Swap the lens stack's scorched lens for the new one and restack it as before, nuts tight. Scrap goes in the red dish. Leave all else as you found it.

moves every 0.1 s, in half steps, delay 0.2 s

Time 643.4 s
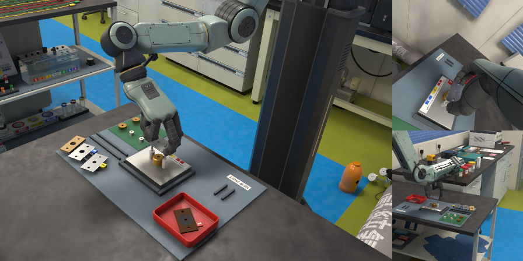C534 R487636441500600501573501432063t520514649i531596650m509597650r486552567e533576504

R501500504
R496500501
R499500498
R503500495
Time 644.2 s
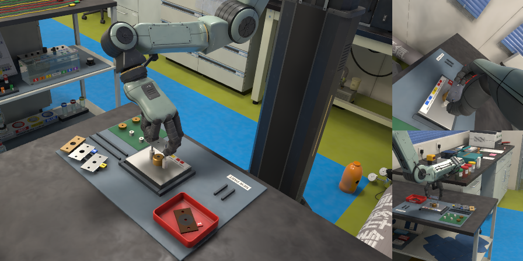C534 R487636441500600500573500432063t520514649i531596650m509597650r486552567e534576504

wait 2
R500510500
R500522500
R500530500
R500532500
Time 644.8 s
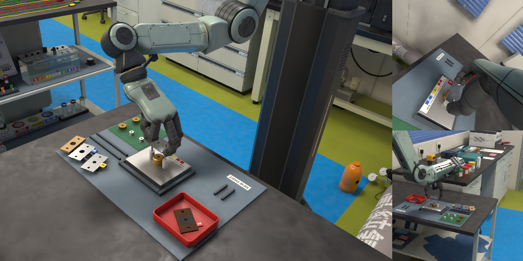C534 R487637441500600500573500431063t520514649i531596650m509597650r486552567e534576504

R501528502
R500522500
R500512500
hold
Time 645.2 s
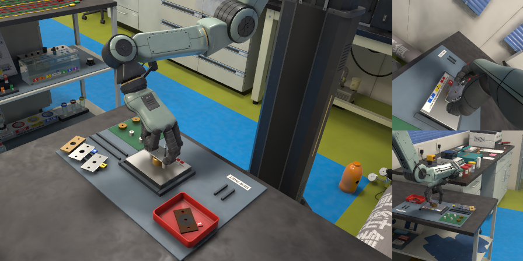C534 R487643441500600500573500432063t520514649i531596650m509597650r486552567e533576504

hold
R500500500t501510499i499495500m500495499
R500502500t500504500i500498500m500498500
R500500500t500499500i500501500m500501500
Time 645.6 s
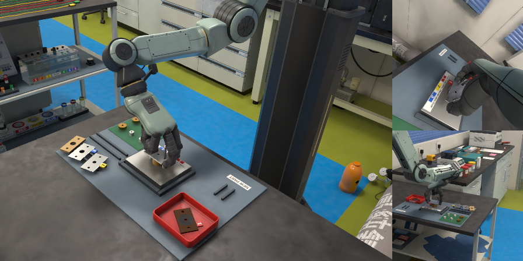C534 R487645441500600500573500432063t520514649i531596650m509597650r486552567e533576504

R500498500502500499500
Ri500501500m500501500
R500498500t500499500i500501500m500501500
R500490500t500497500i500503500m500503500
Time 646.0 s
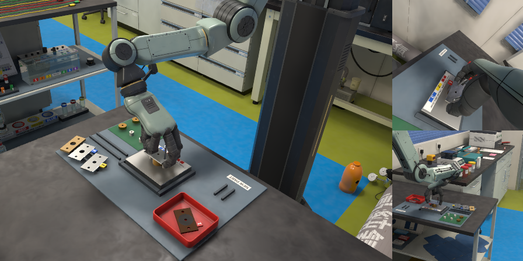C534 R487645441500600501573501432067t520512649i531598650m509598650r486552567e533576503

R500480500t500495500i500505500m500505500r500498503
R500466500t500497500r501497507
R501454502r501497508
R500450500t500501500r500498507
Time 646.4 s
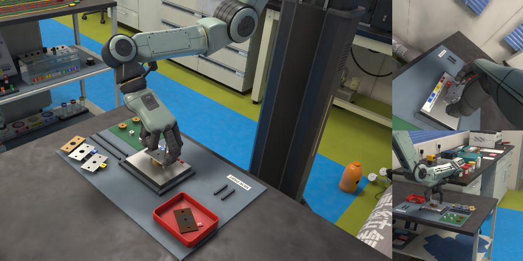C534 R487642441500600501573501432074t520509649i531602650m509602650r486551569e533576504

R502454499m499500500r500500505
R500466500r500500504
R500480500
R500490500
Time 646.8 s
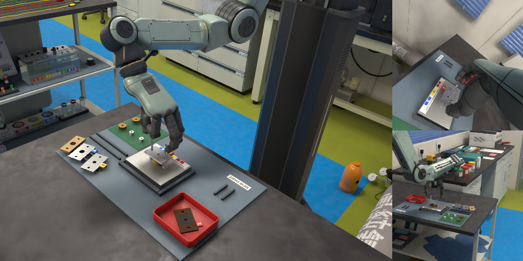C534 R487632441500600501573501432075t520509649i531603650m508603650r486548578e534576504

hold
hold
hold
R497492503500506500500t500503500i500496500m500496500
R494482510500516500500t500506500i500493500m500493500
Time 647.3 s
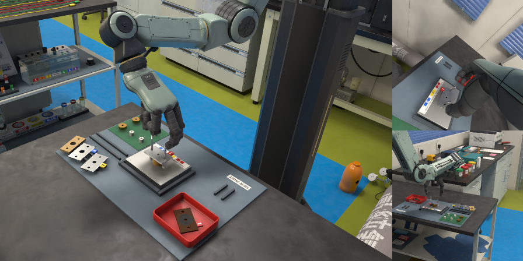C534 R487630441500600501573501432075t520509649i531603650m508603650r487548580e533576504

R490482524500538500500t499509500i500490500m500490500
R484488538500560500500t499510500i500490500m500490500
R478498548500576500500t500510500i500489500m500489500
R477504552498584501500t500510500i500489500m500489500
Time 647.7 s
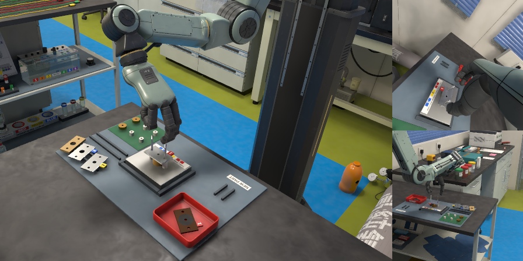C534 R486627443500600501566501425066t520513649i531598650m508598650r487548580e536578507

R475512553499588502500t500510500i500489500m500489500
R475520553501588502500t500510500i500495500m500495500
R477528552501586502500t500504500i500496500m500496500
R477534550501584502500t500504500
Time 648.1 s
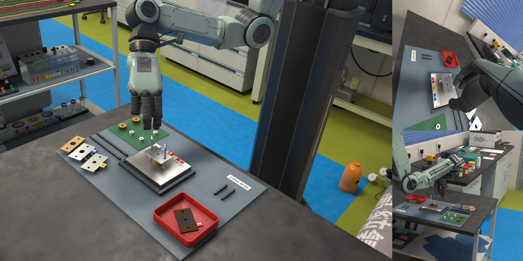C534 R481627453501600500512500401039t519526649i531584650m508584650r487548580e551585519

R476544548501580502500t500503499i499497499m500497499
R479552543501574502500t500502500i500499500m500499500
R484560533502556501500t500501500
R489560522503536503500
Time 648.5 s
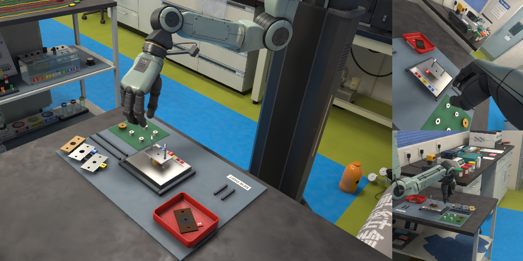C534 R475635466501600499443500418025t520534649i531578650m508578650r487548580e566588527

R494548510501518504500
R499532502501506502500
hold
R502504499
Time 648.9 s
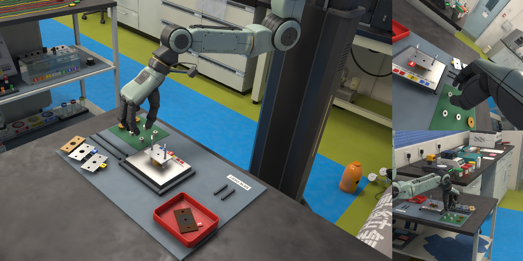C534 R472646471501600500421500439024t520534649i531578650m508578650r487548580e572589529

R502502499
hold
R500504500t500502500i500498500m500498500
R502516499t500506500i500494500m500495500
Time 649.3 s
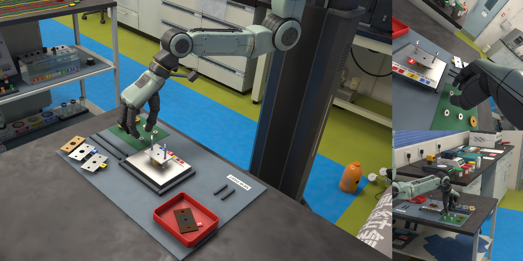C534 R472648471500600500420500440024t520534649i531578650m508578650r487548580e572589529

R503530497m500495500
R503528497t500505500i500494500m500494500
R502516499t500505500i500494500m500494500
R500506500t500505500i500494500m500494500
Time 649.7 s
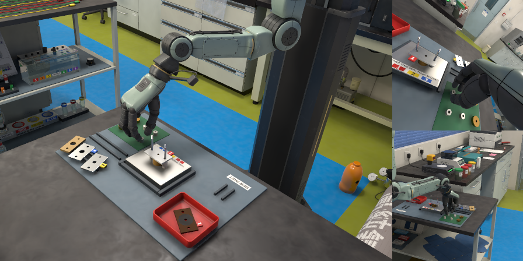C534 R473652471500600500420500440015t520539649i531573650m508574650r487548580e572589529

Rt500505500i499494500m500494500
Rt500501500i499494500m500494500
Rt500504499i499498499m500498499
Rt500509497i499497498m500498498r500500498
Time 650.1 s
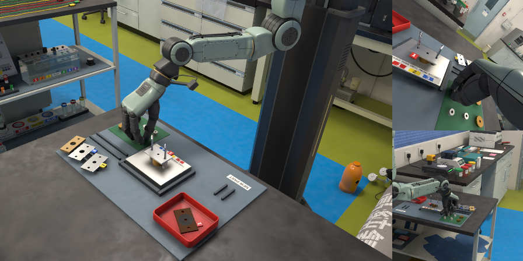C534 R473654471500600500420500440005t520543649i531567651m508567650r487548580e572589529

Rt501512496m500498497r500500496
Rt501510497
Ri499495498m500496498r500500496
Rt500507498r500500497
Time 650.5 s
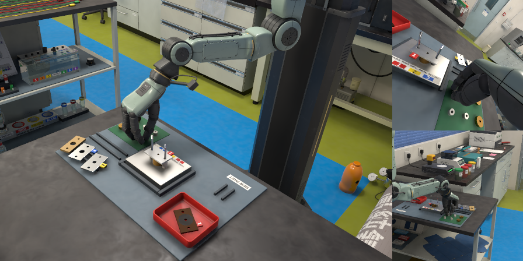C534 R473654471500600500420500440003t520545649i531566650m508567650r487548578e572589529

R500498500r500500497
R500488500r500501497
R502474499
R506450490500494500500r500501497
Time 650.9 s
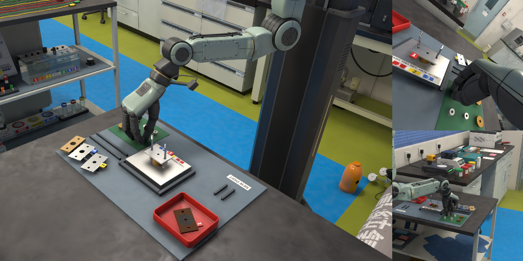C534 R473654471500600500420500440002t520545649i531566650m508567650r487548574e572589529

R511428480500486500500
R520422461500474500500t501508497r500501497
R529428442502462499500
R538440429501452498500
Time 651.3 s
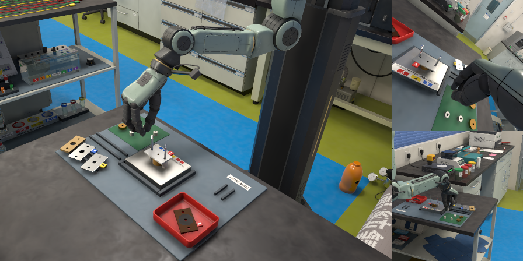C534 R474646469500600500422500437002t519545649i531566650m508567650r487550570e572589529

R541452422499448498500t501508498r500501499
R544464419499446498500
R544476421499446498500
R537490432498454499500
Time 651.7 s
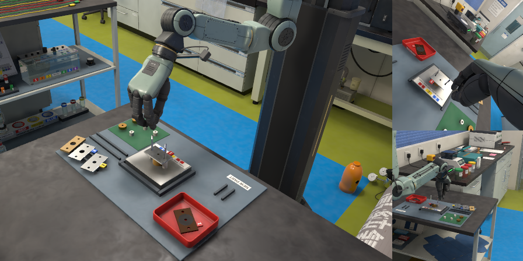C534 R481631457500600501444500417002t520545648i531566650m508567650r487551568e567588525

R530500444498464499500
R519510465499476498500
R508514483499488498500
R503510495
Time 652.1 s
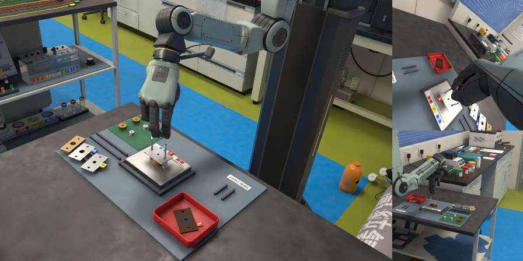C534 R491627440500600501481500402002t520545649i531566650m508567650r486551567e560587519

hold
hold
hold
R501504502
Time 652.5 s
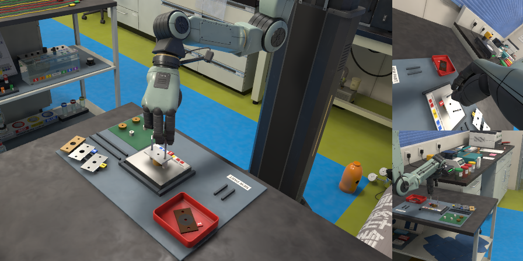C534 R492629437500600500486500401002t520545649i531566650m508567650r486551567e559587518

R501506504
R501510502
R498512501
R500508500
